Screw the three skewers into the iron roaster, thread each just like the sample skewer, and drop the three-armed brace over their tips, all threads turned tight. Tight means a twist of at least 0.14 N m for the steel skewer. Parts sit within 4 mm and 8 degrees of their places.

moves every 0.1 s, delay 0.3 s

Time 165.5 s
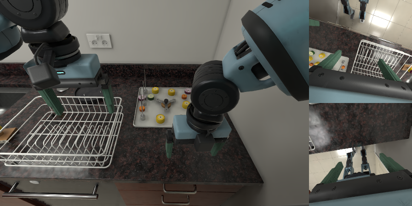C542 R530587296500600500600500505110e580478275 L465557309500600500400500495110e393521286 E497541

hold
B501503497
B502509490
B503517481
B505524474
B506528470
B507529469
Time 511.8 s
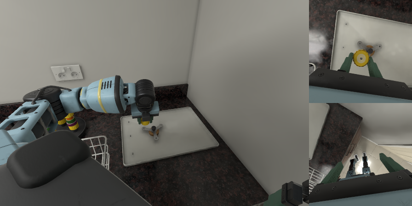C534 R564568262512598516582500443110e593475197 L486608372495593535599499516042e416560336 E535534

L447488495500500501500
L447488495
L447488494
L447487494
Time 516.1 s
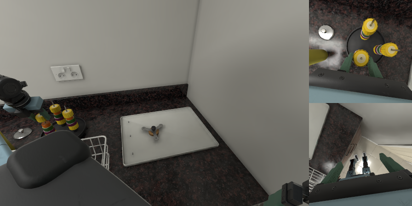C534 R564568262512598516582500443110e593475197 L378606369494594535599500516042e371541274 E535534

hold
hold
hold
L500500500500500500513
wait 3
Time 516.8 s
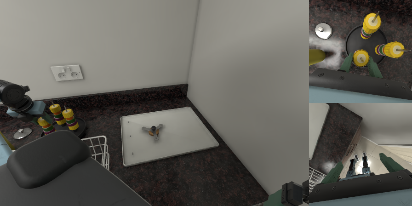C534 R564568262512598516582500443110e593475197 L378607369494594535599500516045e371541275 E535534

L500492500
L500478500e499501496
L500465499
L500455500
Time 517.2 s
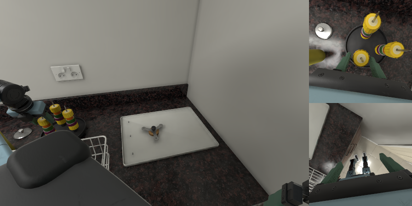C534 R564568262512598516582500443110e593475197 L378606369494593535599500516055e371541274 E535534

L507457500
L518467502
L531485504500501500500
L542502505500502500500e502503515
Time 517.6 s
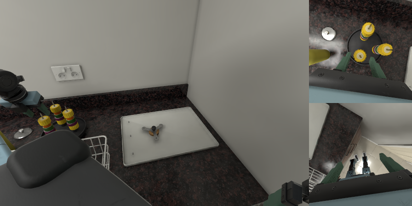C534 R564568263512598516582500443110e593475198 L379588370494593535599500516055e371539274 E535534

L549511505
L551513505500502500500
L551514505
L551514505500502499500
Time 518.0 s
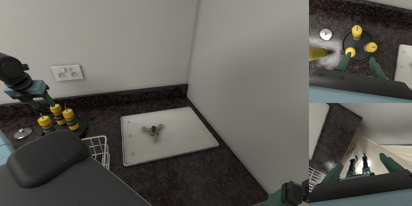C534 R564568263512598516582500443110e593475198 L396587372495593535599500514055e372539280 E535534

L551514505
L551514505500502500500
L551514505
L551514506500502500500
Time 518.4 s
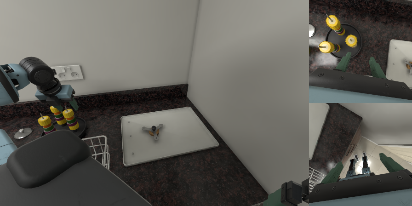C534 R564568263512598516582500443110e593475198 L416592374496593535599500511055e375541292 E535534

L550514506
L550514505500502500500
L550514505
L550513505500502499500
